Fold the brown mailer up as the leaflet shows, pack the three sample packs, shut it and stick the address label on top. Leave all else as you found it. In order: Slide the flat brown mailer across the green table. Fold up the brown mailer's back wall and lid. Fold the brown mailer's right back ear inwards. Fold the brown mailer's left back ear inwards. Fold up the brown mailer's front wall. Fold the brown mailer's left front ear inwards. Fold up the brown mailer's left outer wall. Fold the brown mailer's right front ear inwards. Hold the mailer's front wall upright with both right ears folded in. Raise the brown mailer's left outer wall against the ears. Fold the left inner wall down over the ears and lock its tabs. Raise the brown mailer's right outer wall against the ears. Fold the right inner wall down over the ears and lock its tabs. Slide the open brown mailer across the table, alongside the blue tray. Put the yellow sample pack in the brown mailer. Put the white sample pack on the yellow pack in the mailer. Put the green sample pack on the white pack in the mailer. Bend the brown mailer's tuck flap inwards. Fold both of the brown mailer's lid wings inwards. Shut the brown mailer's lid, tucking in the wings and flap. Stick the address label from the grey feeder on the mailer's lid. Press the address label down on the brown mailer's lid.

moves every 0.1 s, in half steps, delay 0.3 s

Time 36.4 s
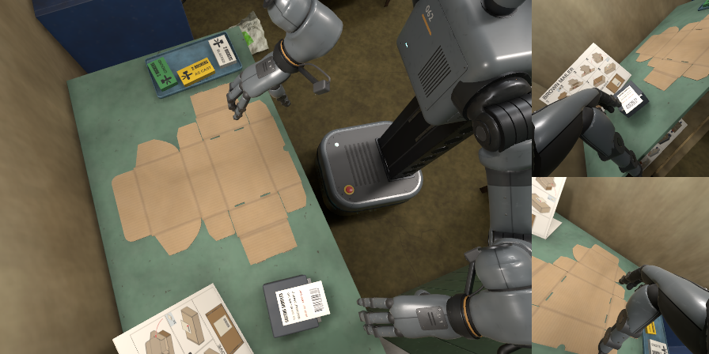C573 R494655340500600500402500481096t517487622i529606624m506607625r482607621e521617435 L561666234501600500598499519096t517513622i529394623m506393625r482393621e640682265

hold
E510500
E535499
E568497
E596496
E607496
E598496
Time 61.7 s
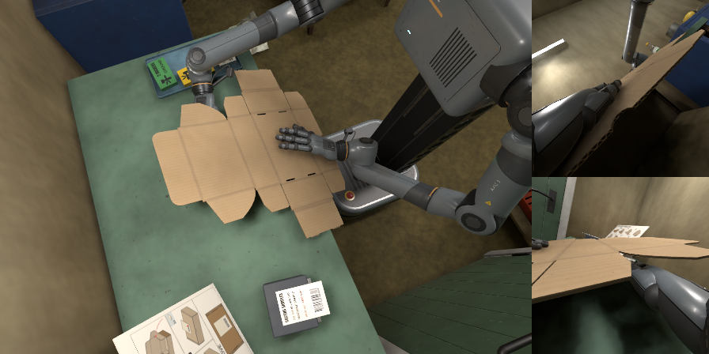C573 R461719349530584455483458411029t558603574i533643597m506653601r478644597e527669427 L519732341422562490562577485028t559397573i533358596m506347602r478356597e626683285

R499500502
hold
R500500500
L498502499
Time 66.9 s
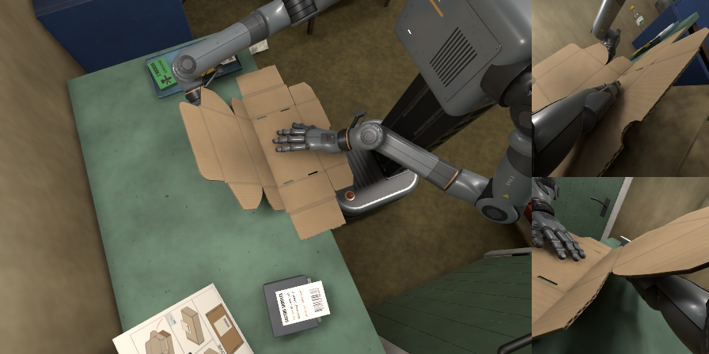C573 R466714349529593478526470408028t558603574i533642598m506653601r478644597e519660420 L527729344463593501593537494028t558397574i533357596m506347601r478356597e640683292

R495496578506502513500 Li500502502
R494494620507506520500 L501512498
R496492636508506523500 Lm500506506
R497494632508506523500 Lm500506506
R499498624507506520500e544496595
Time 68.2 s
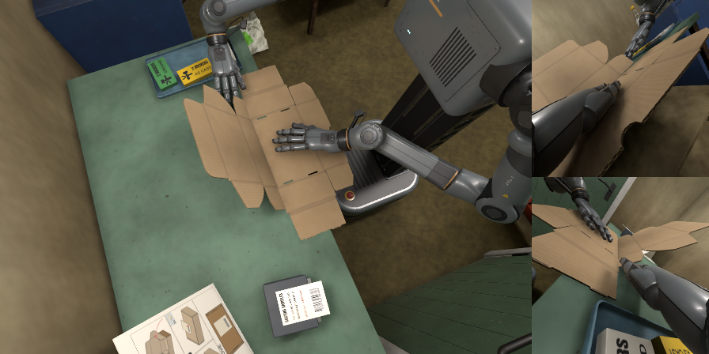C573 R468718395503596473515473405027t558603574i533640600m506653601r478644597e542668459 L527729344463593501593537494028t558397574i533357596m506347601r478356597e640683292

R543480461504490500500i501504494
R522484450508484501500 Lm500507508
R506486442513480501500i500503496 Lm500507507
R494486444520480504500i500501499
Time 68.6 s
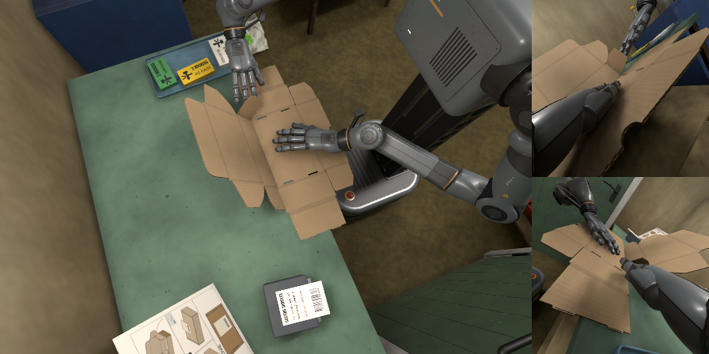C573 R483711394503598478516478404027t558603574i533640600m506653601r478644597e552667468 L527729344463593501593537494028t558397574i533357596m506347601r478356597e640683292

R491488458519484505500 Li500501502
R494492478511492504500
R500500506498500499500i500501498r500501499
R503508536486510497500i500501498 Li500501501
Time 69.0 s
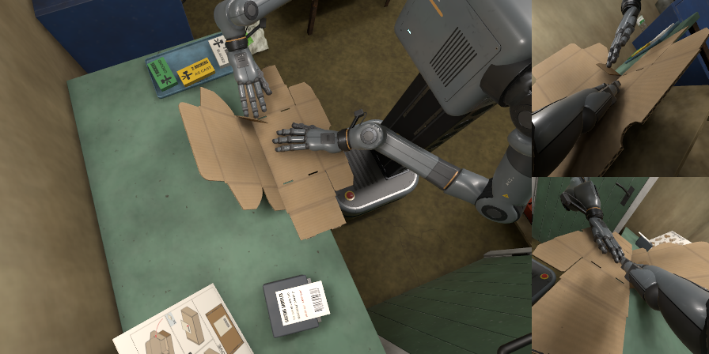C573 R485708383503599488528488405027t558603574i533641599m506653601r478644598e544666463 L527729344463593501593537494028t558397574i533357596m506347601r478356597e640683292

R501514556483516495500i500501499
R496514565487520495500i500500499
R498508570494518498500i500501499
R514500579502516501500i500501498
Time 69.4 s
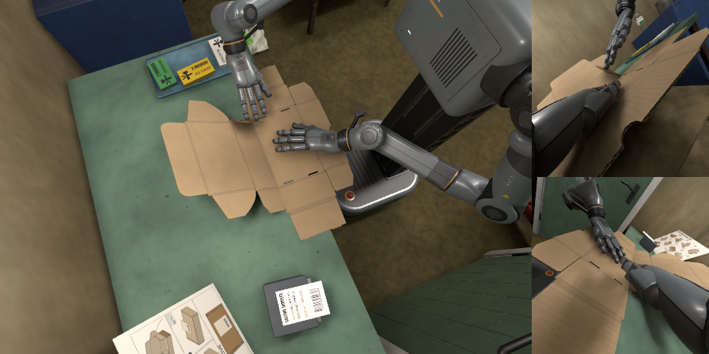C573 R485708384503599488529488405027t558603574i533641599m506653601r478645597e544666464 L527729344463593501593537494028t558397574i533357596m506347601r478356597e640683292

R538502577504512501500
R557516568500508500500
R560534534496504499500i500499500
R550550483494502498500i500499500
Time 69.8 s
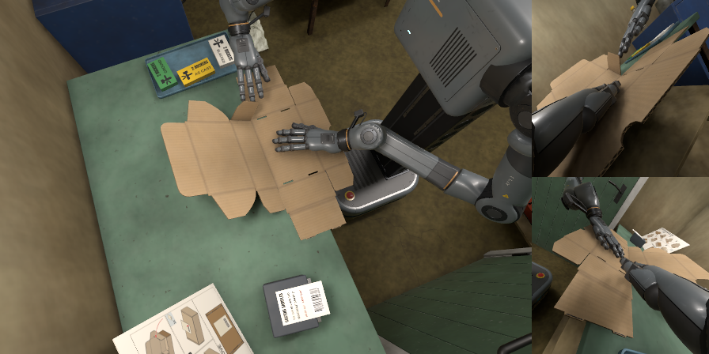C573 R486709399502598482516482403028t558603574i533642597m506653601r478645597e555664472 L527729344463593501593537494028t558397574i533357596m506347601r478356597e640683292

R535554449494500498500i500503496
R520542448
R508530462
R503526482
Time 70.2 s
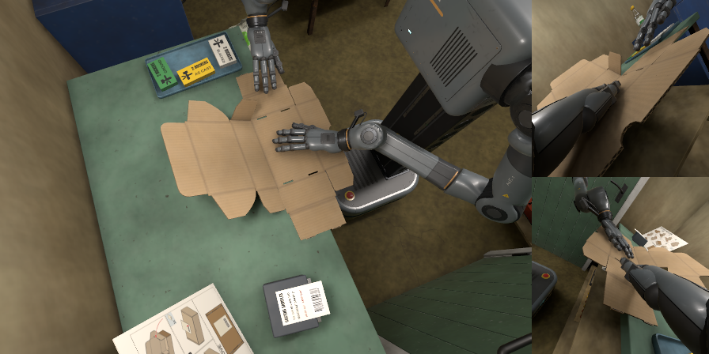C573 R498715406501598480511480403026t558603574i533638602m506653601r478645597e569664477 L527729344463593501593537494028t558397574i533357596m506347601r478356597e640683292

R501524496i500503496 Lr500501502
Ri500498502 Lm500506508
R501514498i500501498m500498503
Ri500500498m500497504 Lr500503503
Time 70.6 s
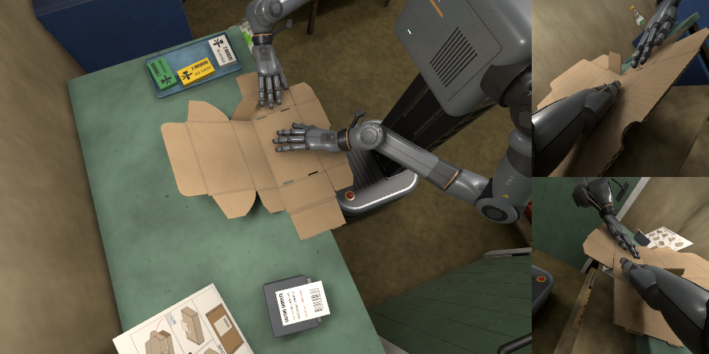C573 R500722398502598478511478403028t558603574i533642598m506654600r478645597e570668473 L527729344463593501593537494028t558397574i533357596m506347601r478356597e640683292

Rr500499501 Lm500509510r501504504
Ri500500498 L503500488499502491500m500510510
Ri500497502 L513474466499508487500i500502501m500507507r500501502
Ri500499498r500498502 L525458437498514482500i500501500m500510509
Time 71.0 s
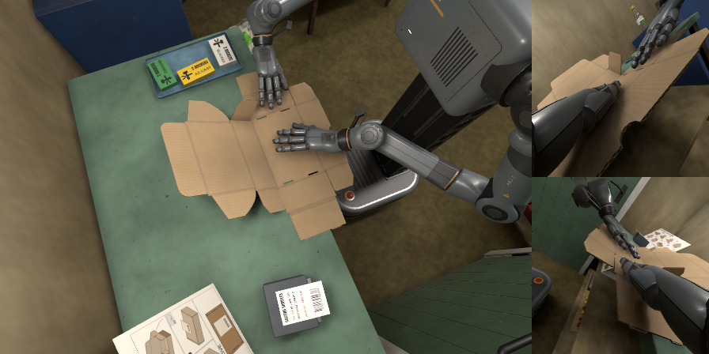C573 R500723397502597475511475404030t558603574i533643596m506655599r478645596e570669473 L527729344463593501593537494029t558397574i533357596m506347601r478355597e640683292

Ri500497501m500496505 L539458406497524480500i500499499m500501501r500498498e498412368
Ri500499499 L544462388494530476500m500495494r500499498e495372350
R502510501509500499500i500498500m500495505 L544464382495532474500m500493492r500498497e489336358
Ri500499499m500494507r500498502 L537468379495530474500m500494494r500499499
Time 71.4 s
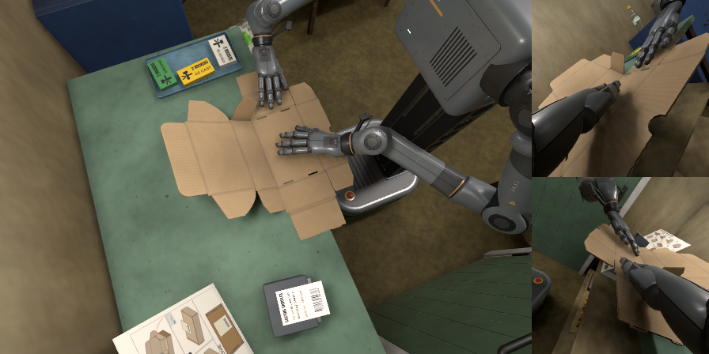C573 R500723397502597475511475404030t558603574i533644596m506655599r478645596e570669473 L530724337469595502594531489024t558397574i533359597m506355609r478357599e640678282

L526474375494524478500
R501510503i500500501m500493508r500498503 L515478375494518483500
Rr500497504 L508482381493514484500m500500499r500500499
Ri500500502 L502484387494512487500m500501500
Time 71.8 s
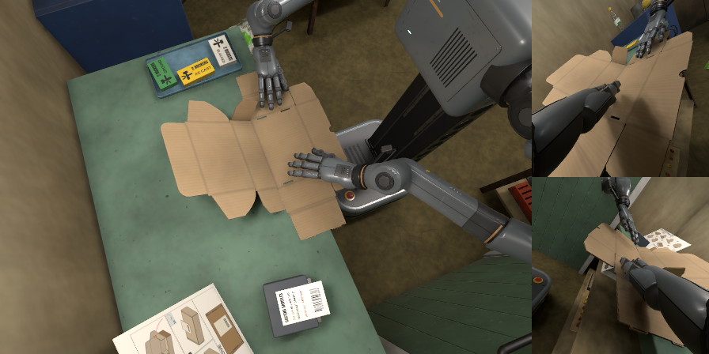C573 R500723397501597476511475404029t558603574i533643593m506655598r478645596e570669473 L540716312486599504593515466028t558397574i533357596m506348603r478355596e639646253

Ri500499502m500492509 L489490403495514490500r500500499
Ri500499502m500491509 L477494422495516491500
Ri500499502m500491510 L471498433497518492500r500500501
Ri500499502m500491510 L452502432497524492500m500499500e458514492
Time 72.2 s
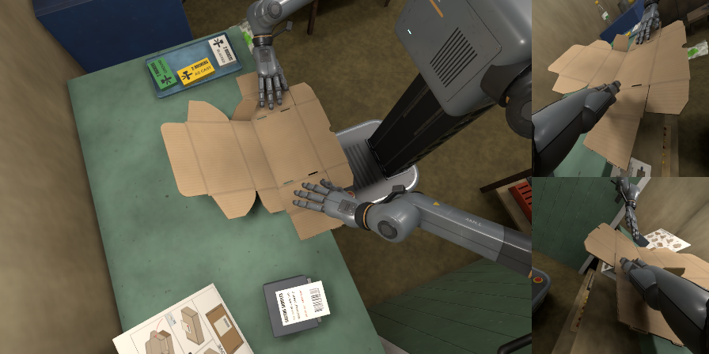C573 R500723397501597475511475404030t558603574i533643594m506655599r478645596e570669473 L542711287496600500589504455028t558397574i533357596m506347602r478356597e634616246

Ri500498503m500490510 L426504430496534494500e439546491
R501512503 L408510438498542495500
Rm500490510 L392520451499548497500m500500499r500499499
Ri500498503m500490510 L402528481504546501500m500499498
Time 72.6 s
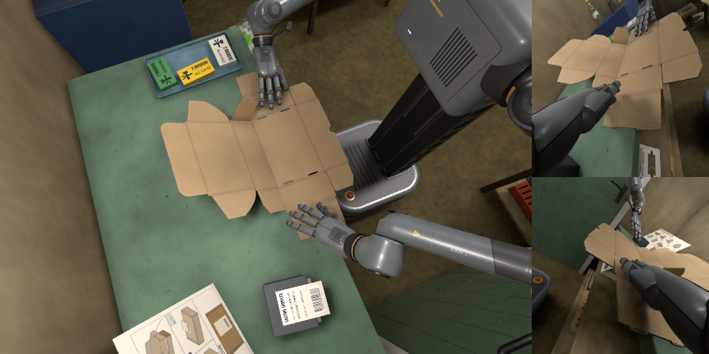C573 R500723397501597475511475404029t558603574i533643595m506655599r478644597e570669473 L536709270501600498582498443028t558397574i533357596m506347601r478355596e626612245

Rm500490511 L433530519512532509500m500500499r500499498
Ri500499502 L475522542515516510500m500500501
R503514503m500489511 L520506547515504510500
L542492551513498510500i500497497r500499498
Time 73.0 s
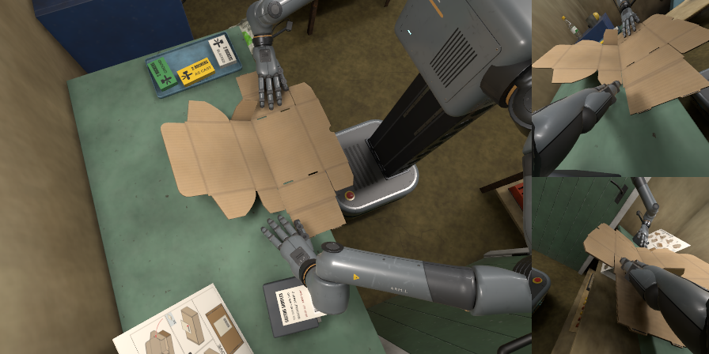C573 R500723397501597475511475404029t558603574i533643596m506654600r478644597e570669473 L515713261502600499559498419029t558397574i533357596m506347601r478355596e606628246

L548486559512496509500m500501500r500499498e552476488
R501514503i500498502m500490510r500499501 L536484566510500506500i500496496m500499499r500498497
L523480561509504506500i500498497m500499498r500498497
Rr500499500 L505484558506510502500i500498497
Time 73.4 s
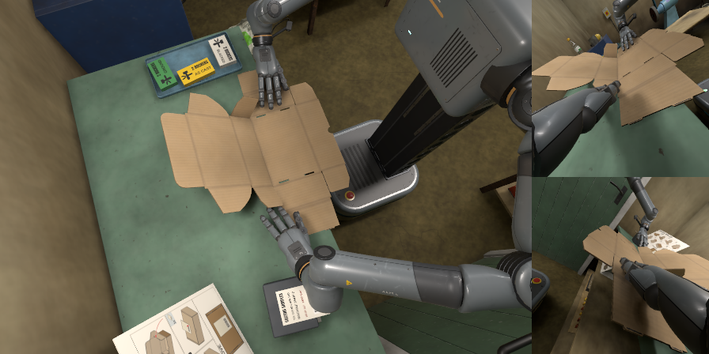C573 R500723397501597474511474404028t558603574i533643597m506652602r478643598e570669473 L516714269493599511554513417027t558397574i533361601m506347601r478357599e608632246

Ri500499501 L487488555497516497500i500498497m500498498
Rm500490511 L472490549488520493500i500501500m500498497
R501514503 L463490539482520491500i500501502
Rr500500501 L466490525481516493500i500502502m500498498
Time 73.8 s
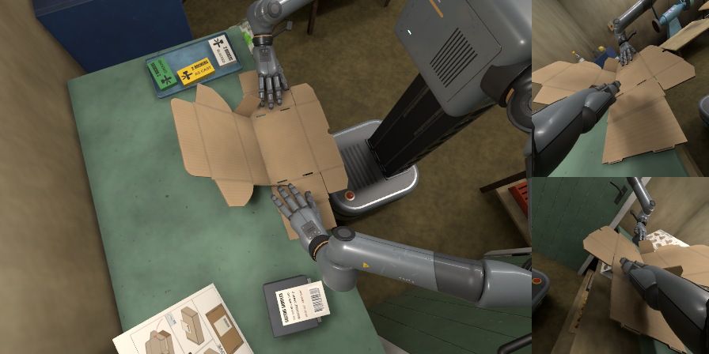C573 R500723397501597474511474404028t558603574i533643597m506653601r478643598e570669473 L521710283489598517551520417028t558397574i533356595m506349603r478358600e613629245

Rm500490510 L483494511489508496500
Rm500491510 L502500494500498500500m500497496r500497497
Rm500490510 L523506475511490504500m500498497r500497496
Rm500489511 L531510459517486507500m500500499r500497496e553492491
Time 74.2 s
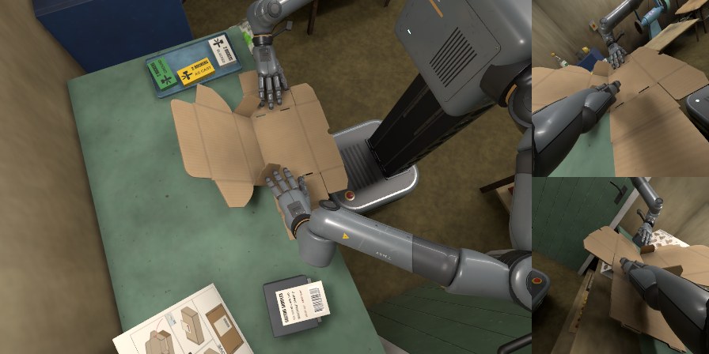C573 R500723397501597474511474404029t558603574i533643596m506654601r478644597e571669473 L514708291497600508540508409028t558397574i533356596m506349604r478359601e602630247

L529512449516482508500e552492493
R502510501i500498502 L532510452509482506500r500500499e550486494
R502504501 L548504465499484497500m500497496
R501496503 L568496486497486497500
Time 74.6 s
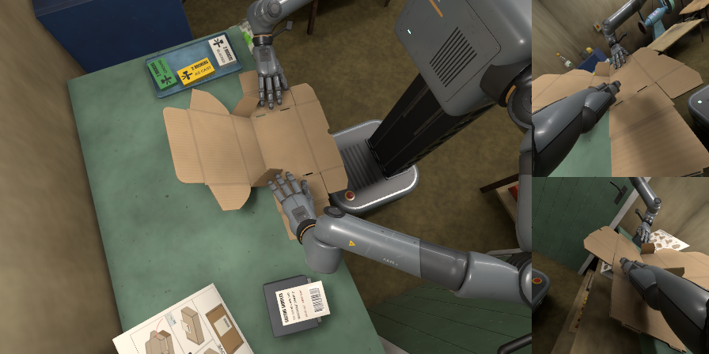C573 R500723397501597474511474404029t558603574i533643596m506654601r478644597e571669473 L518709287494599513545514412028t558397574i533358596m506348603r478356598e608629246

R501484503 L593496509504490501500
R501480503i500501499r500501499 L588498517507494505500
Rm500492507 L547498512
Rm500498502 L510500506
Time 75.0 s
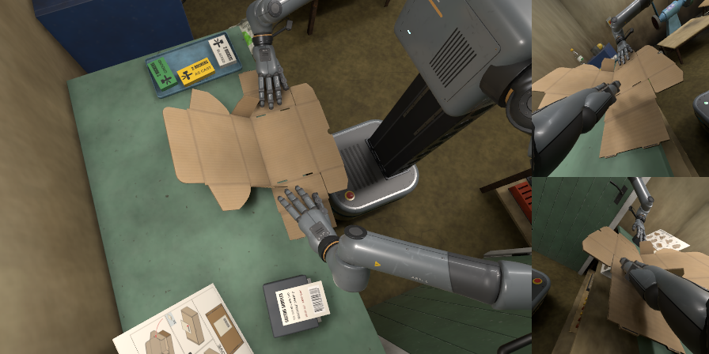C573 R500722397502597475511475404027t558603574i533641598m506651603r478644598e570668473 L528709280491599514555517418027t558397574i533358596m506349605r478356597e620623244

Rm500499500 L497502501501502498500
R499502502m500500499
Rm500501499
Rm500499501 L500498500
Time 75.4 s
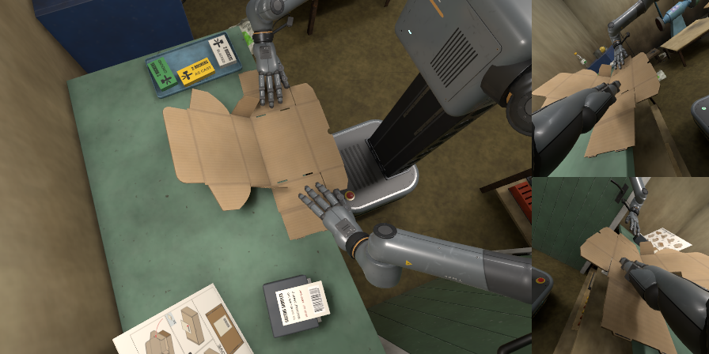C573 R501719397502598478511478403024t558603574i533642597m506645609r478645597e570667474 L540709282488598516557520420027t558397574i533358596m506349604r478356597e629617245

Rm500500499 L497502501
R498500499 L476526506500504500500
Rm500502498 L455552510500508500500e451560498
R500506500500502500500m500504497 L450560513500510500500e444564501
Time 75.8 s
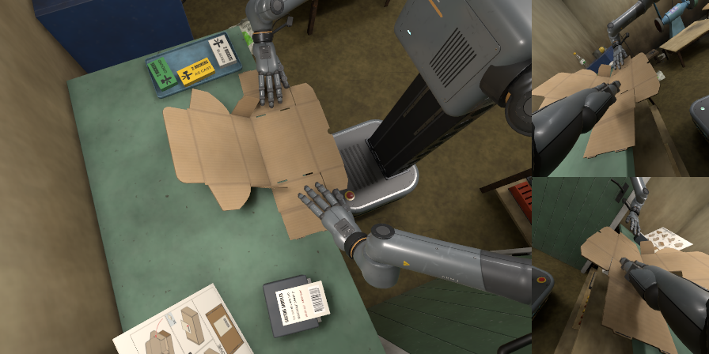C573 R501719398502598479511479403025t558603574i533642597m506647607r478645597e570667474 L540709283488598516556520420027t558397574i533358596m506349604r478356597e629617245

R504512501500504500500m500504497 L460554510500508500500
R509518506500508500500m500504497 L478542506
R510524506500512500500m500502498 L494530504
R509520506m500500499 L502520501m500500499
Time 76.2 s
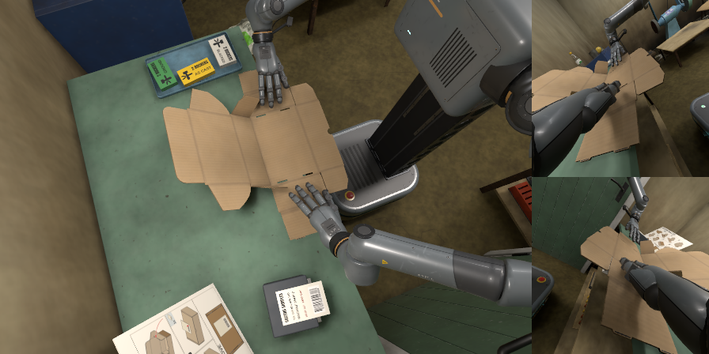C573 R500720398502598479511479403026t558603574i533642597m506649605r478645597e570667474 L533718284490598517552520417027t558397574i533358596m506349604r478356597e620627245

Rm500498502 Li500501501m500504504r500499500
R500510500r500499501 Lm500502501
R500508500504500500500m500498502r500499501 Lm500505504r500501502
R501508503m500497504 Li500501502m500502501r500501501
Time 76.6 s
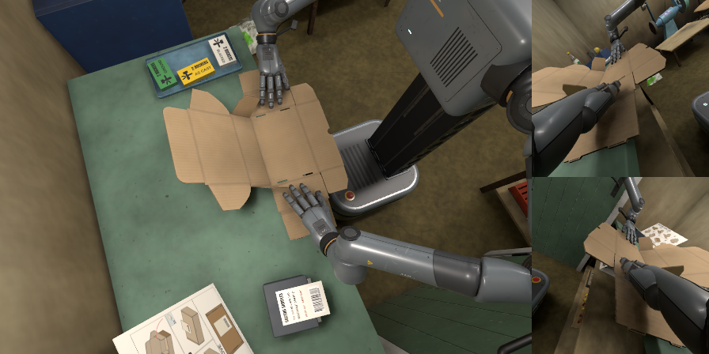C573 R502723399500597477504477403030t558603574i533644595m506655598r478645596e574668474 L530724285488598519551522417029t558397574i533357596m506345600r478356596e617634246

Ri500498503r500498502 Lm500505504r500499499
Rm500497504r500497503 Lm500502500r500499499
R491508496504494500500i500497503m500495506 L512508503493496495500i500500501m500505504r500501501
R480508492504488500500i500497503m500494507r500497503 L526508504493490495500m500504502r500501500
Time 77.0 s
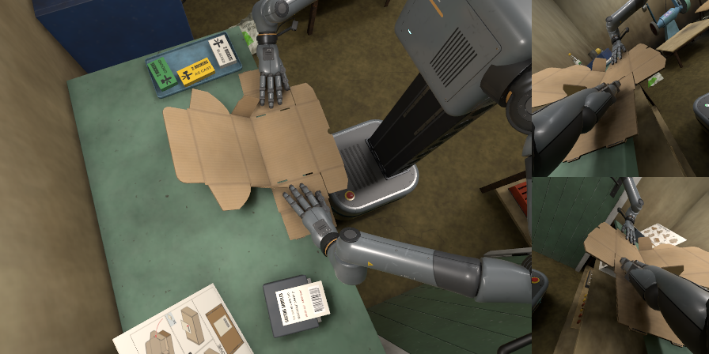C573 R502723399500597477504477403031t558603574i534644595m506656597r478646595e574668474 L530724285487597520551523417029t558397574i533357596m506346600r478355597e617634246

R476506491507486498500r500497503 L533506504495488496500i500501501m500503501
R478504491507488498500i500497503m500494507r500497504 L530506501497490497500i500503503m500506505r500501501
R486490492i500497503m500494507r500498503 L520488499497494497500m500504504r500502502
R494472498m500494507 L510470497i500502503r500501502
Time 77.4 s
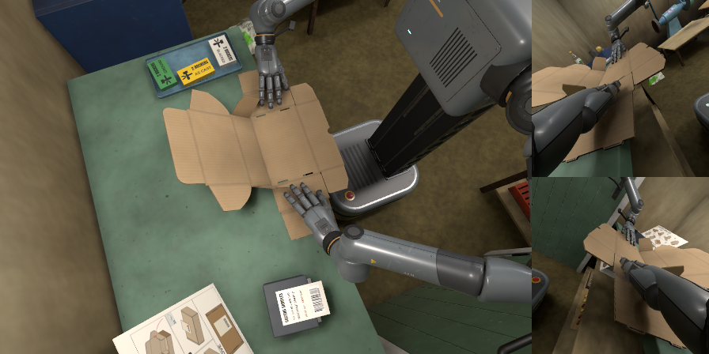C573 R500723398501597476508476403030t558603574i533644595m506655599r478644596e571669473 L532724286487598518554522419030t558397574i534356595m506346598r478354596e619632246

R497474501i500499501 L504472500m500502503r500501501
R500488500i500501499m500500499r500501498 L502486501i500500499m500499501
Ri500502498m500503496r500502498 Li500499498m500498500
Rm500504496r500502498
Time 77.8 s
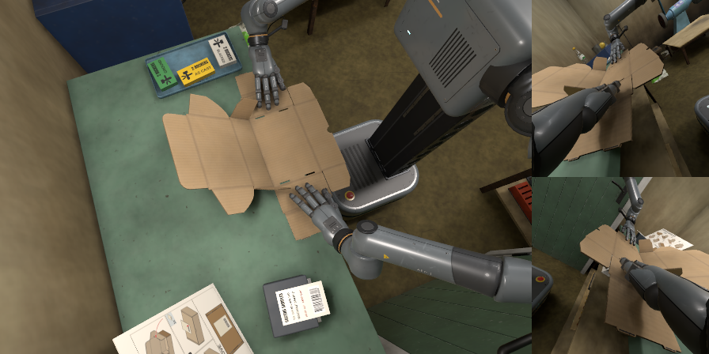C573 R497720396502597478514478403026t558603574i533641598m506650605r478642599e566668473 L536721286487598517558521422027t558397574i533358597m506349601r478356596e623627245

R500498500m500503497 L500500500i500498497
R501492503e499490502 L499492502e494488500
R501478503e499476502 L499478502e494474500
R500464500e500464500 L498462499e498462499
